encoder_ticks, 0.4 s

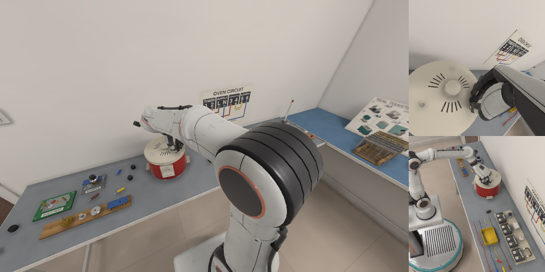R joints -17 0 111 -56 65 60, 587 51 176, -1 0 -100, 73 -68 -1, 17, tips 20 47 176, 34 86 178, 9 85 177, -14 60 80, -31 59 73. Torso joints 384. Camera 21 123 682, 73 -30 -61, -38 -92 0
1858,2043,3312,1406,2789,2735,17,20,47,176,34,86,178,9,85,177,-14,60,80,-31,59,73,384

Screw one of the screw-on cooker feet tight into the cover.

1817,2190,3138,1288,3158,2941,3,25,62,172,33,80,176,9,79,175,-14,61,79,-30,59,73,384
